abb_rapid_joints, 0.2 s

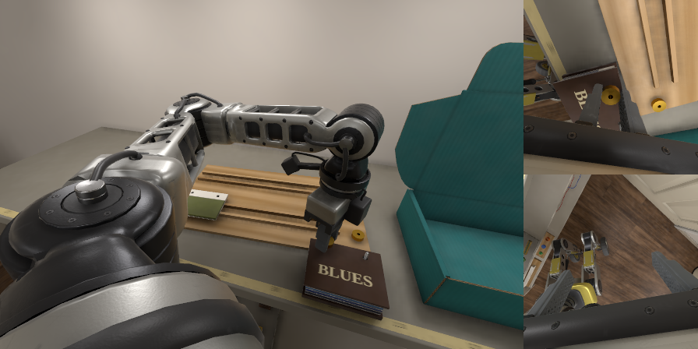R joints 18 133 18 112 -36 104 -152, 252 -315 329, 0 0 -100, 0 -100 0, 110. L joints 82 64 -75 130 -88 98 168, 333 231 70, 0 0 -100, 98 22 0, 25. Torso joints 338. Base. Head 57 34. Camera 88 74 390, 45 69 -56, 84 -55 0
T_ROB_R: MoveAbsJ [18.2,132.9,17.6,111.7,-35.8,103.5,-151.6], vmax, fine, tool0;
T_ROB_R: g_MoveTo 110.0;
T_ROB_L: MoveAbsJ [82.0,64.0,-75.1,129.9,-87.8,98.4,168.2], vmax, fine, tool0;
T_ROB_L: g_MoveTo 24.6;
Set_torso [338.4];
Set_base [0.0,0.0,0.0];
Set_head [57.0,34.1];

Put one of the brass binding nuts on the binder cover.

T_ROB_L: MoveAbsJ [81.8,64.1,-75.2,130.0,-88.0,98.2,168.2], vmax, fine, tool0;
T_ROB_L: g_MoveTo 20.9;
